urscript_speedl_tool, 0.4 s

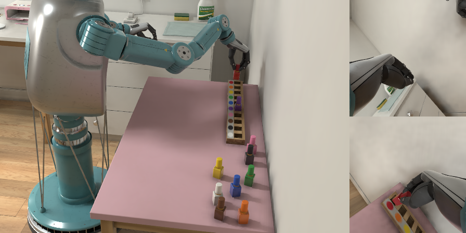R 289 703 1635, 0 100 -1, 99 1 15, 10, tips 15 35 124, 21 60 125, 4 59 125. L -84 706 1955, 66 71 25, -66 71 -25, 0, tips 14 -43 124, 21 -53 125, 4 -49 125. Base. Camera 1560, 1 51 86, 100 -3 0

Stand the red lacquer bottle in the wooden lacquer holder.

speedl(in_tool([-0.003, 0.016, 0.031, -0.01, 0.00, 0.00]), a=5) # right
rq_move(255) # right
set_thumb([0.000, 0.000, 0.000]) # right
set_index([0.000, 0.000, 0.000]) # right
set_middle([0.000, 0.000, 0.000]) # right
speedl(in_tool([0.000, 0.000, 0.000, 0.00, 0.00, 0.00]), a=5) # left
rq_move(255) # left
set_thumb([0.000, 0.000, 0.000]) # left
set_index([0.000, 0.000, 0.000]) # left
set_middle([0.000, 0.000, 0.000]) # left
set_base([0.000, 0.000, 0.000])
